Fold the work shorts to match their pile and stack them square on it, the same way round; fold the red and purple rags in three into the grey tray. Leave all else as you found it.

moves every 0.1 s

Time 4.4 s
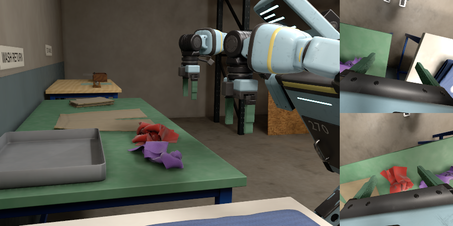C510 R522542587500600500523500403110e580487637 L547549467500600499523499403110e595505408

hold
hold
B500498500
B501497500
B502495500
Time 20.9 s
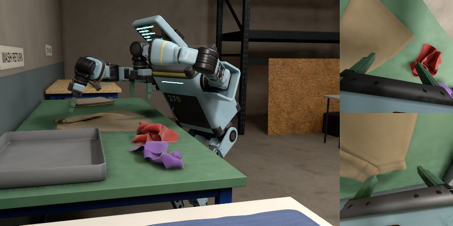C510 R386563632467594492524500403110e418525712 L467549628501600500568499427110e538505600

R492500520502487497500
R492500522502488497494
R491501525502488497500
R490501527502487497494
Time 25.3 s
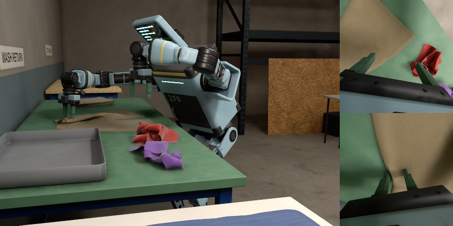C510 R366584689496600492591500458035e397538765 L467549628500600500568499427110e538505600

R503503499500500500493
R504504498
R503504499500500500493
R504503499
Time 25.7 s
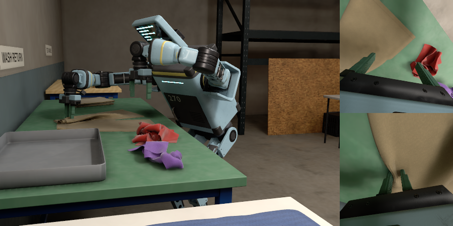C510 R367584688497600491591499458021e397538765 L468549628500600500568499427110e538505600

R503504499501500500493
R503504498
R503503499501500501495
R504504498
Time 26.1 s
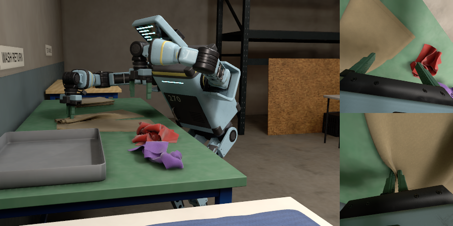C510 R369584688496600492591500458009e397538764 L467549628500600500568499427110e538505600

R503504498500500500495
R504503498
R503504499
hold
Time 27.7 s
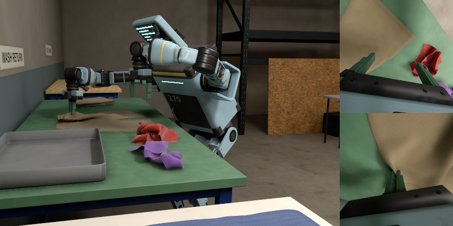C510 R369579695496600492587499451003e396536772 L467549628501600500568499427110e538505600

R499500520500507500500
R498500521501507499500
R498500521501506499500
R499500520500506500500
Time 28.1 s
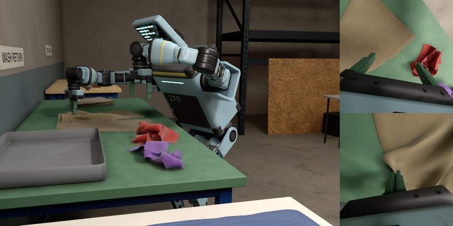C510 R368579705496600494581499441003e397537779 L467549628500600500568499427110e538505600

R499500519500507500500
R500500518500506500500
R501502518500506500500
R501504518500506500500
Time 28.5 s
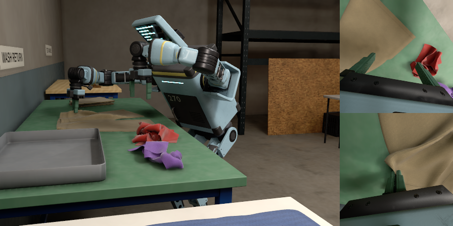C510 R368579711495600494576499435003e399537787 L467549628501600500568499427110e538505600

R501505517500506500500
R501505515500505500500
R501505512500505500500
R501504509500505500500
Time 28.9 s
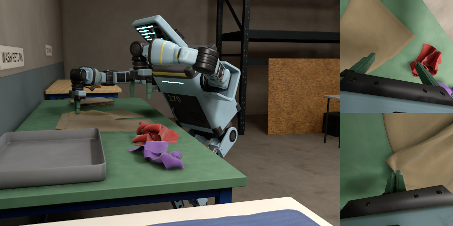C510 R369582719495600494570499428003e400537793 L467549628501600500568499427110e538505600

R501502505500503500500
hold
hold
hold
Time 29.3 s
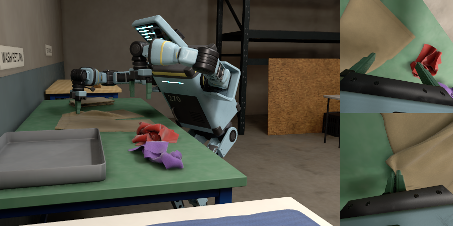C510 R369582720494600494568499426003e401537794 L467549628501600500568499427110e538505600

R498500502500500500510
R496500505500501500524
R494500506e501495504
R494499505500500500515
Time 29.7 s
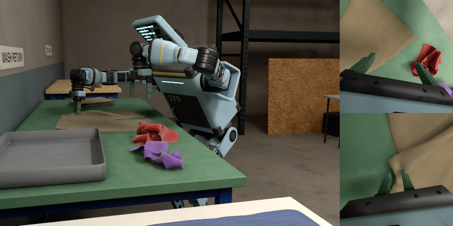C510 R368582722494600494567499426027e401536795 L467549628501600500568499427110e538505600

R495498505
R496499505500500500509
R497498504501500500500
R498495502501500499500
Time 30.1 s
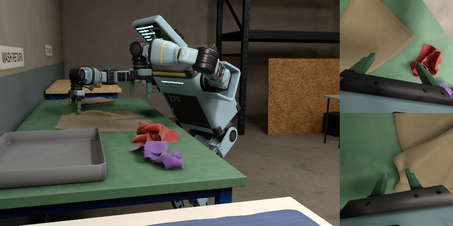C510 R366581724495600495567500426050e401536796 L467549628501600500568499427110e538505600

R500488501502501498500
R501481501503501498500
R501476501503501498500
R501474501502501497500
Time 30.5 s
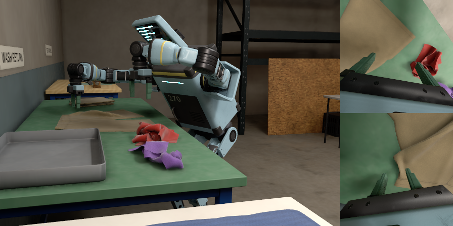C510 R366573724498600498566500425050e400534794 L467549628501600500568499427110e538505601

R502477501503501497500
R504482503503502497500
R509487509504502496500
R515489517504502495500
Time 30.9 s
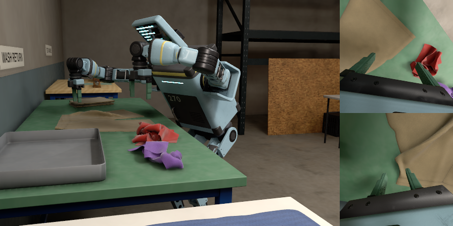C510 R369565727503600503564500424050e400531792 L467549628501600500568499427110e538505600

R522491524504502495500
R527492529504502496500
R530493533504502495500
R533494534504502495500
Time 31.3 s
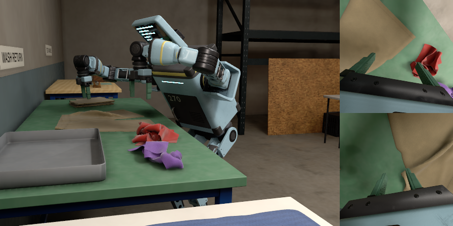C510 R381562740510599508562500422050e403531801 L467549628501600500568499427110e538505600

R533496532504502495500
R533497529504502495500
R530498524503502495500e513495524
R529500520503501495500e512495520
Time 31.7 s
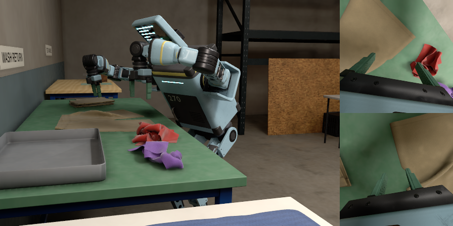C510 R393561750515598513560501420050e409529813 L467549628501600500568499427110e538505600

R528502517503501496500e511497518
R529504516503501496500
R529505515502501496500
R528506515502501496500
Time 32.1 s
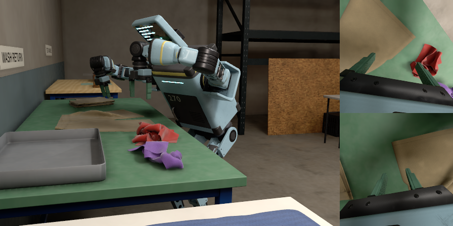C510 R405562757521597516559501419050e415529820 L467549628501600500568499427110e538505600

R527506514502501497500
R526506513502501497500
R524506511502501496500
R521506509502501496500
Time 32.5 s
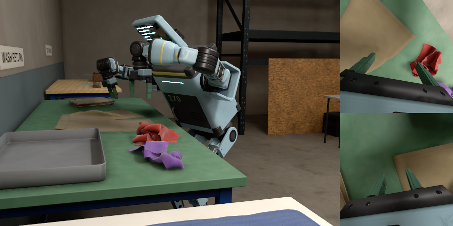C510 R417565763526595519558500418050e420529826 L467549628501600500568499427110e538505600

R517506507502501497500
R512505505502501497500
R506503503
R502501501501500499500
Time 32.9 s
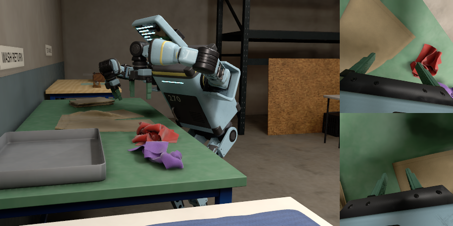C510 R422567765529593521557500418050e422528828 L467549628501600500568499427110e538505600

hold
hold
R501505500500499500500
R501511499
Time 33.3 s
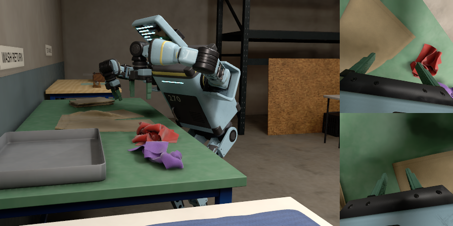C510 R422569765529593521558501418050e422529828 L467549628501600500568499427110e538505600

R502516499499499501500
R502517500499498501500
R502518500
R502518499499499500500
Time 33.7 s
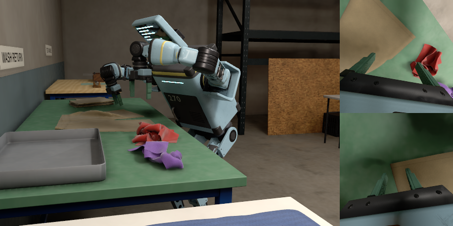C510 R423575765528594521559500419050e422529829 L467549628501600500568499427110e538505600

R502516500499498501500
R502513500
R501508500
hold
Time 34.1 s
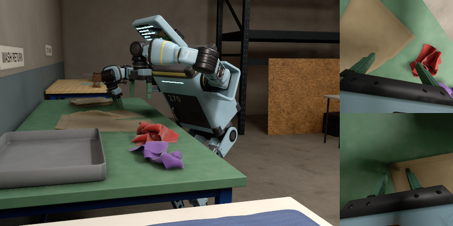C510 R424581765527594521560500420050e423529829 L467549628501600500568499427110e538505600

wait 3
R500501500
R501502500
R501503500
R501503501
